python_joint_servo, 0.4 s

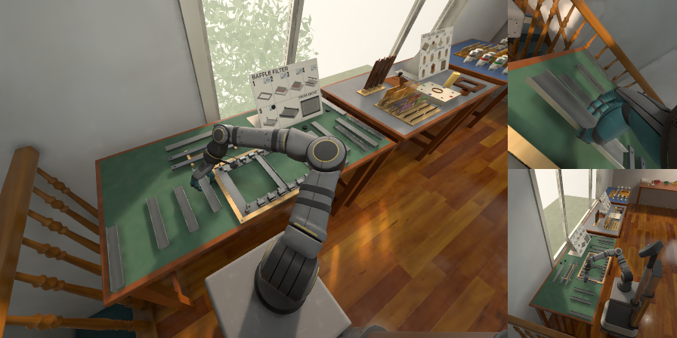R joints 63 64 83 104 -31 59 -68, 450 67 78, 1 1 -100, 0 100 1, 30, tips 13 18 105, 18 60 105, 3 60 106. Torso joints 483. Base. Camera 7 119 652, 56 -33 -76, -51 -86 0
arm.servo_j([1.108, 1.117, 1.449, 1.809, -0.536, 1.026, -1.183])
arm.gripper.move(0.030)
arm.move_thumb(0.013, 0.018, 0.105)
arm.move_index(0.018, 0.060, 0.105)
arm.move_middle(0.003, 0.060, 0.106)
torso.move(0.483)
base.move(0.000, 0.000, 0.000)

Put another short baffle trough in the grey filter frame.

arm.servo_j([1.328, 1.189, 1.444, 1.652, -0.542, 1.289, -1.447])
arm.gripper.move(0.015)
arm.move_thumb(0.014, 0.028, 0.103)
arm.move_index(0.018, 0.054, 0.104)
arm.move_middle(0.003, 0.056, 0.105)
